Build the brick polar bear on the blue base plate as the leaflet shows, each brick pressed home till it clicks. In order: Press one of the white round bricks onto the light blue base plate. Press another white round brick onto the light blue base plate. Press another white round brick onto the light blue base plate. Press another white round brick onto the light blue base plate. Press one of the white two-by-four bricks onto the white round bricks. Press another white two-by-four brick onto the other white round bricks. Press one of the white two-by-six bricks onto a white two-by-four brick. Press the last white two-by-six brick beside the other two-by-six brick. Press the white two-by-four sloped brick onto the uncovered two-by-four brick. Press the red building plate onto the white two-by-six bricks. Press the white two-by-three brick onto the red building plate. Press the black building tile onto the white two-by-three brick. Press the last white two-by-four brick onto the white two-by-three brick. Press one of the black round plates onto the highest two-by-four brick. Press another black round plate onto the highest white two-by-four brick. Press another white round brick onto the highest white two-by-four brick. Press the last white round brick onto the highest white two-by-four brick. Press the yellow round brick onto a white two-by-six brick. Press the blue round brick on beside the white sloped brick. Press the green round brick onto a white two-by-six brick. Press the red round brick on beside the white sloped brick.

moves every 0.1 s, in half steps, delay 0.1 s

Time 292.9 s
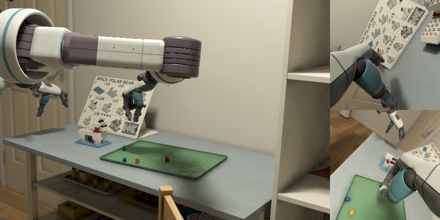C511 R460591688499600499426499567001t522543653i524573654m509555579e511519569 L359599760489588547426524437119t522514652i530370654m506370654e230564713

R421502576504512500500
R419508573503512499500
R419506573502512501500
R421508574502512501500e499518599
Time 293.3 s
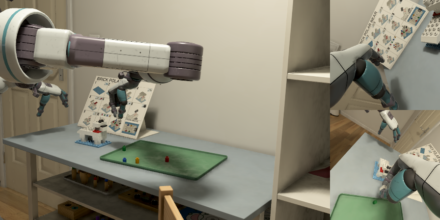C511 R443591704499600500432499573001t522543653i524573654m509556578e513524589 L359599760489588547426524437119t522514652i530370654m506370654e230564713

R422512572503514499500e493516601
R426514570503514499500e489520596
R432516562502514501500e485522587
R443520552502516501500e485522572
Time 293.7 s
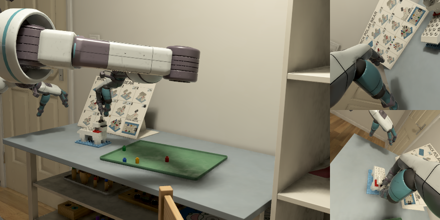C511 R426594720498600501440499580001t522543653i524573654m509556578e510528611 L359599760489588547426524437119t522514652i530370654m506370654e230565713

R456524541503516499500
R471528529503512499500
R486528515503508499500
R498522503
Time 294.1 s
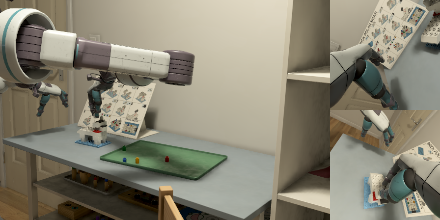C511 R417598728498600501448498585001t522543653i524573654m509556578e507533620 L359599760489588546426524437119t522514652i530370654m506370654e230564713

R501512498
hold
hold
hold
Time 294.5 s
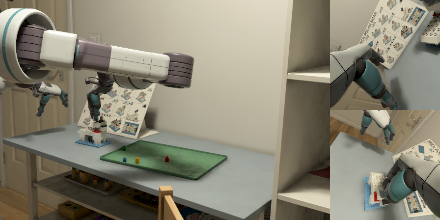C511 R417601728498600502449497586001t522543653i524573654m509556578e507533620 L359599760489588547426524437119t522514652i530370654m506370654e230564713

R501502505495500497500
R500504507490500494500
R499506506491500495500
R498506503t503512497
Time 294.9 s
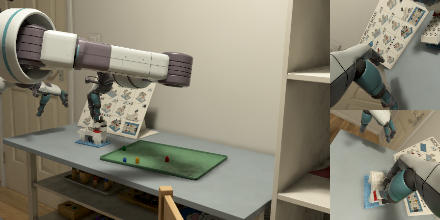C511 R417602728501600497449503586001t522543653i524573654m509556578e506533623 L359599760489588546426524437119t522514652i530370654m506370654e230564713

R500504500
R502502497
R502504497502500501500
R502504497503500502500
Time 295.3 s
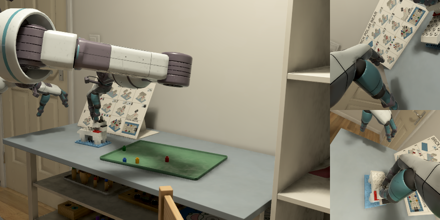C511 R417602728501600498449503586001t522543653i524574654m509556578e506533623 L359599760489588547426524437119t522514652i530370654m506370654e230564713

R502502497505500503500
R502504497507500504500
R501504498505500503500
hold
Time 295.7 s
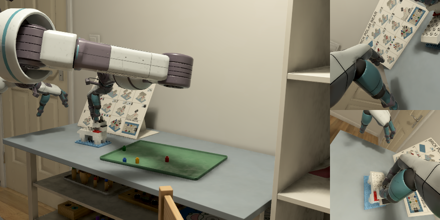C511 R418602728499600502449498586001t523543653i524574654m509556578e507534620 L359599760489588547426524437119t522514652i530370654m506370654e230564713

hold
R500498500
R502496501
R501496503495500497500
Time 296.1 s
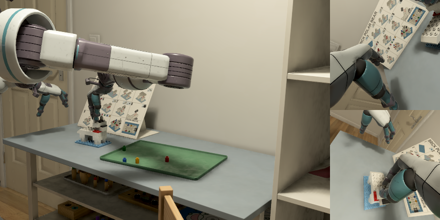C511 R418601728499600502449498586001t523543653i524574654m509556578e507534620 L359599760489588546426524437119t522514652i530370654m506370654e230564713

R498500503490500494500
R495502504491500495500
R496502502
R501502498
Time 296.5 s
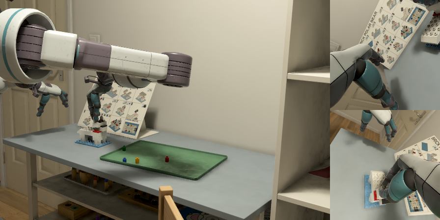C511 R417602729502600496449504586001t523543653i524574654m509556578e506533624 L359599761489588546426524437119t522514652i530370654m506370654e230564713

hold
R504500498502500501500
R504500498503500502500
R501500498507500504500
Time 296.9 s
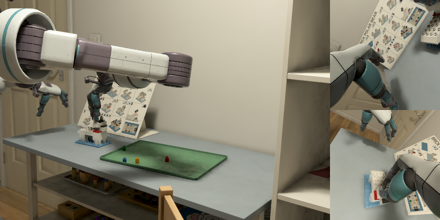C511 R418602728501600498449503586001t523543653i524574654m509556578e507533622 L359599760489588547426524437119t522514652i530370654m506370654e230564713

R499500497509500505500
hold
hold
hold
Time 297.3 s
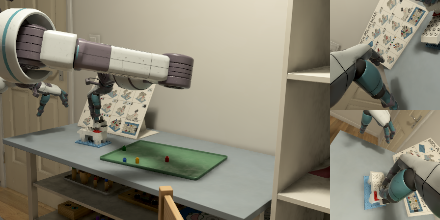C511 R418602728499600501449498586001t523543653i524574654m509556578e507534620 L359599760489588547426524437119t522514652i530370654m506370654e230564713

hold
hold
R502498501
hold
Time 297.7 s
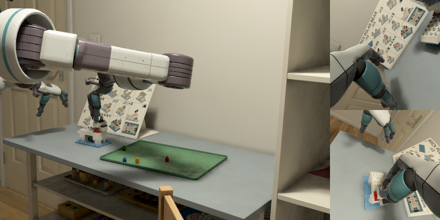C511 R418602728499600501449498586001t523543653i524574654m509556578e507534620 L359599760489588547426524437119t522514652i530370654m506370654e230564713

R498498503495500497500
R497500505490500494500e493488531
R497502505491500495500
R498504503
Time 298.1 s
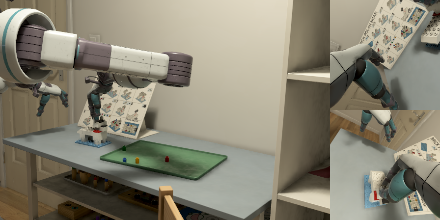C511 R418602728502600496449504586001t523543653i524574654m509556578e506532624 L359599760489588546426524437119t522514652i530370654m506370654e230565713

R503504499
R504502498
R502502497502500501500
R502502497503500502500
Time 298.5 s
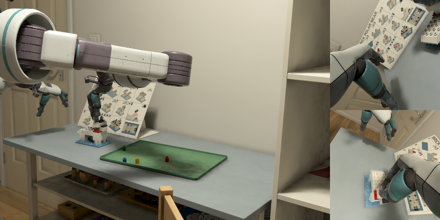C511 R418602728502600497449504586001t523543653i524574654m509556578e506533624 L359599760489588547426524437119t522514652i530370654m506370654e230565713

R502502497507500504500
R501502498509500505500
R501500498
hold
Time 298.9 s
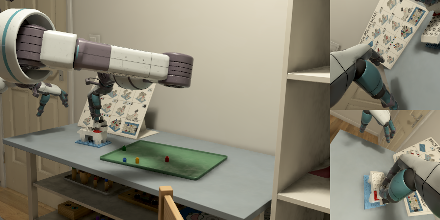C511 R418602728499600501449499586001t523543653i524574654m509556578e507533620 L359599760489588547426524437119t522514652i530370654m506370654e230565713

hold
Rt501512496
hold
R500504500
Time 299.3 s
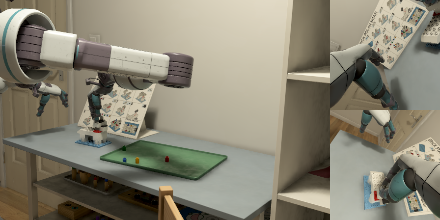C511 R418602728499600501449499586001t523543653i524574654m509556578e507533620 L359599760489588547426524437119t522514652i530370654m506370654e230565713

R500508500
R500510500
R500510500
R500510500
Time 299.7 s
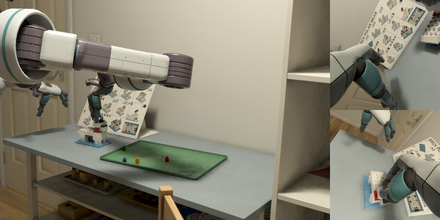C511 R418603728499600501449499586001t522543653i524574654m509556578e507534620 L359599760489588547426524437119t522514652i530370654m506370654e230565713

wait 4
R500508500
hold
hold
hold
R502510501
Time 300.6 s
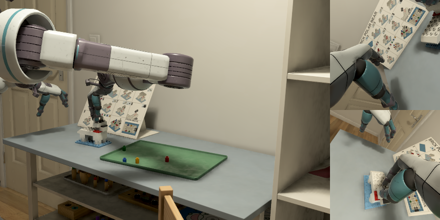C511 R418603728499600501449499586001t522543653i524574654m509556578e507534620 L359599760489588547426524437119t522514652i530370654m506370654e230565713

hold
hold
R500510500
hold
hold
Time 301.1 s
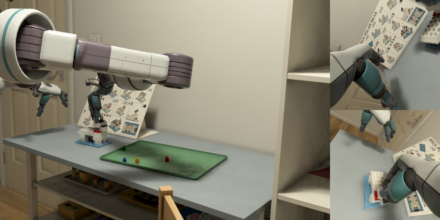C511 R418603728500600501449499586001t522543653i524574654m509556578e507534620 L359599760489588547426524437119t522514652i530370654m506370654e230565713

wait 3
R502500501t501506498i501494498
Rt500499500i500499500
R500500500i500501500
R499498497
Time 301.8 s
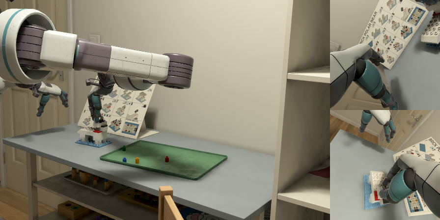C511 R418603728499600501449499586004t522541653i524574655m509556578e507534620 L359599760489588546426524437119t522514652i530370654m506370654e230565713

R501488498t500499500i500501500
R500476500i500501500
R499468502t500497500i499502500
R500470500m500500502
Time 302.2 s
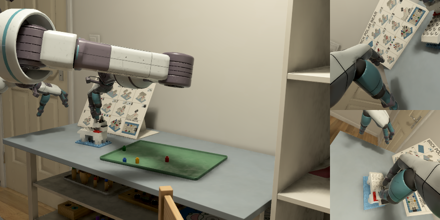C511 R418598728499600501449499586006t522540653i524576655m509556578e508532620 L359599760489588547426524437119t522514652i530370654m506370654e230565713

R501482498t500497500i500502500m500499509
R500496496i500502500m500499506
Rm500499509
R501502498t500499500m500500507
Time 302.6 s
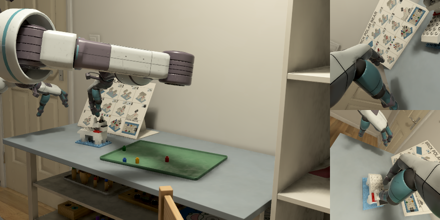C511 R418596727499600501449499586009t522537653i524579655m509554586e508532619 L359599760489588547426524437119t522514652i530370654m506370654e230565713

hold
R500500500
Rt500501500i500499500m500500502
Rt499504500i500495500
Rt500504500
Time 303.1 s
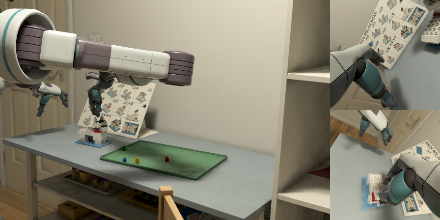C511 R418596727499600501449499586008t522538653i524578655m509554592e508532619 L359599760489588547426524437119t522514652i530370654m506370654e230565713

Ri501495500
Rt500503500i501495500
Rt500503500i501495500
Ri500495500
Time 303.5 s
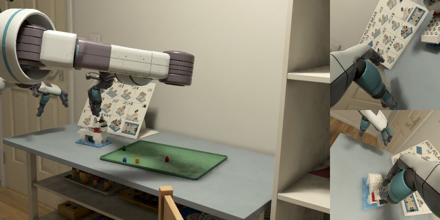C511 R418596727499600501449499586000t521542653i525571655m509554593e508532619 L359599760489588547426524437119t522514652i530370654m506370654e230565713

Rt500503500i500495500
Rt500503500i501495500
Rt500503500
R500504500t500503501
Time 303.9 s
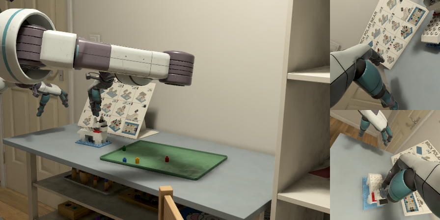C511 R418596727499600501449499586000t522546653i525566655m509554593e508532619 L359599760489588547426524437119t522514652i530370654m506370654e230565713

R500510500t500503501i500499500
R500516500t500504500
R500518500t500503499i500497499
R500516500t500507498i501493498m500500498
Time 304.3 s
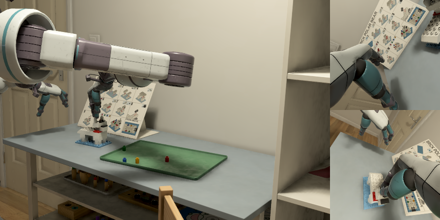C511 R418599727499600501449499586000t522548654i525565655m509554593e508533619 L359599760489588547426524437119t522514652i530370654m506370654e230565713

R500516500m500499496
Rt500505499i500496499
R503510499t501507498i501494498m500500496
hold
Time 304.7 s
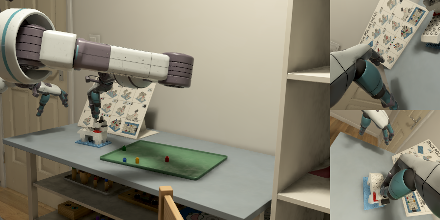C511 R418599727499600502449498586000t521548654i525563655m509553588e508533619 L359599760489588547426524437119t522514652i530370654m506370654e230565713

Rt500509498i501493498m500501497
hold
Rt501510497
hold
R502502501500500500500
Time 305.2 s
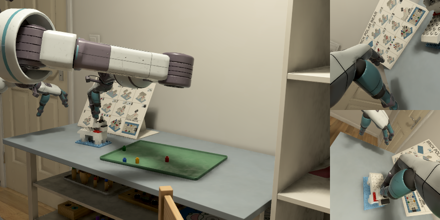C511 R418599727499600502449498586000t521548654i525563655m509554586e508533619 L359599760489588547426524437119t522514652i530370654m506370654e230565713

R502500501t501505498i501497499m500500502
R503500499t500499499i499504500m500500505
R503494499498500499500t500495500i499509500m500500507
R501486498t500495500i498509500
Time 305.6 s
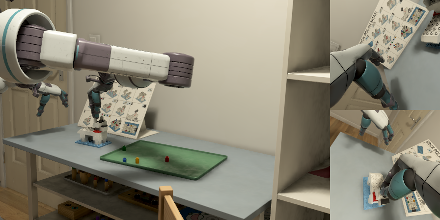C511 R418598727499600501449499586000t521547653i525567655m509554590e508533619 L359599760489588547426524437119t522514652i530370654m506370654e230565713

R500488500i499507500
hold
hold
hold
R506480494t500498500i500501500
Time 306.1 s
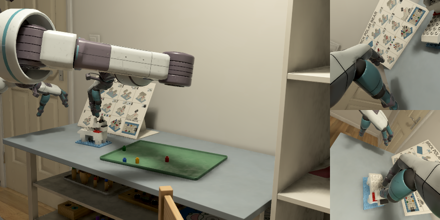C511 R418597727499600501449499586000t521543653i524574655m509554593e508532619 L359599760489588547426524437119t522514652i530370654m506370654e230565713

R515462483500496500500t500495500i499505500
R534460462500494500500t500491500i499508500
R553470443500494500500
R566478430500494500500
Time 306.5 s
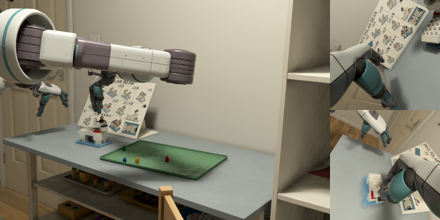C511 R424590722500600501447499585010t521537653i523579655m509554593e511528608 L359599761489588546426524437119t522514652i530370654m506370654e230565713

R571486421497494501500e514470392
R573492420497496501500e508468390
R572496422498496499500
R573502420497496501500
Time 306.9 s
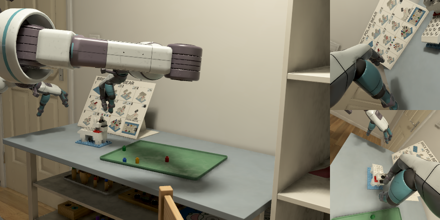C511 R439587705500600501443499582014t521534653i523582655m509554593e513522584 L359599760489588546426524437119t522514652i530370654m506370654e230565713

R574504419497496501500
R575510422497496501500
R574518423498494499500
R570532426498494499500
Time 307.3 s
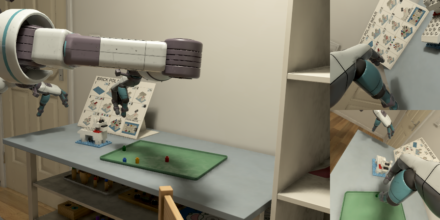C511 R453587690500600501441499581014t521534653i523582655m509554593e511518565 L359599760489588546426524437119t522514652i530370654m506370654e230565713

R567544428497496501500
R559560437497496501500
R550572448498496499500
R536580463498496499500
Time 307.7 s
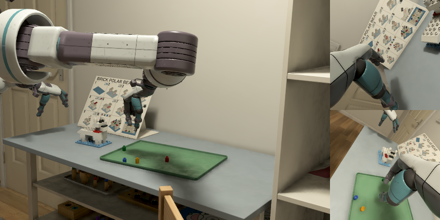C511 R469599673500600500438499578014t521534653i523582655m509554593e506513547 L359599760489588547426524437119t522514652i530370654m506370654e230565713

R523578477498496499500
R512570488
R506558494
R502542497
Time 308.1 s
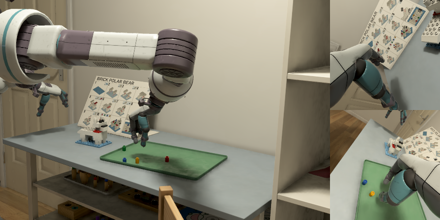C511 R473615668500600500436500577014t521534653i523582655m509555593e506515549 L359599760489588546426524437119t522514652i530370654m506370654e230565713

R501530498500498500500
R500516500
hold
hold
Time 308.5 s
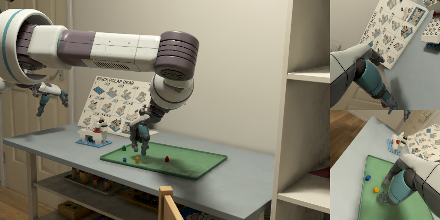C511 R473620668500600500435500576014t521534653i523582655m509555593e507516551 L359599760489588547426524437119t522514652i530370654m506370654e230565713

hold
R491502495
R486506489
R487516490
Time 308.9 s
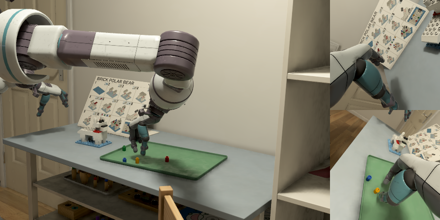C511 R472621666500600500435500576014t521534653i523582655m509555593e507516550 L359599760489588547426524437119t522514652i530370654m506370654e230565713

R496526495
R500528500
R500524500
R500518500
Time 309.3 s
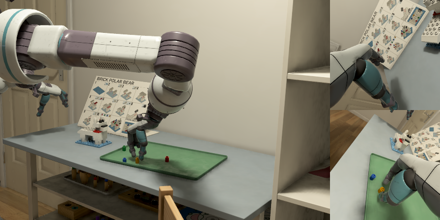C511 R471626666500600500435500576014t521534653i523582655m509554593e507517552 L359599760489588546426524437119t522514652i530370654m506370654e230565713

R500514500
hold
hold
R500500500
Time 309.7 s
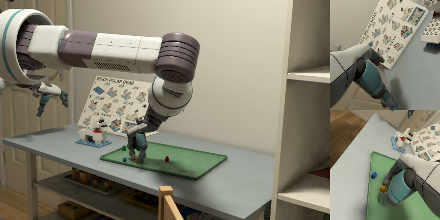C511 R471628666500600500435500576014t521534653i523582655m509555593e507517553 L359599760489588547426524437119t522514652i530370654m506370654e230565713

hold
Rt500502500i500498500
Rt500506500i500495500
hold
Rt500505500i500495500
Rt500504500i500495500
Rt500504500i500495500
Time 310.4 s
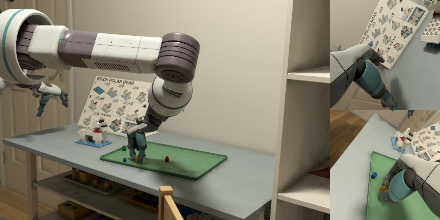C511 R471628666500600500435500576005t521540653i524576655m509554593e507517553 L359599760489588547426524437119t522514652i530370654m506370654e230565713

Rt500505500i501494500
Rt501503499i501497499
Rt501508497i501492497m500500497
Rt502513495i502488495m500499496
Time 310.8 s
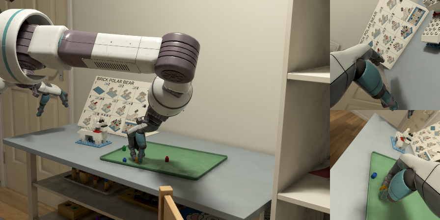C511 R471628666500600500435500576003t521541654i524574655m509554593e507517553 L359599760489588547426524437119t522514652i530370654m506370654e230565713

Rt501513496
R500498500i502488496m500500496
R500494500m500500496
R500476500499498497500m500500496
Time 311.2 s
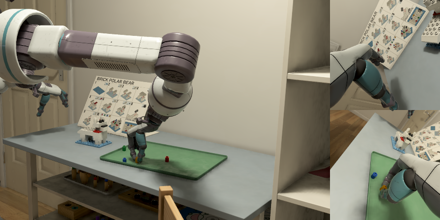C511 R471628666500600500435500576001t521542653i524573654m509554588e507517553 L359599760489588547426524437119t522514652i530370654m506370654e230565713

R499454502501496498500m500500496
R494430506500490500500
R491416511499486502500m500500496
R484410523499480502500
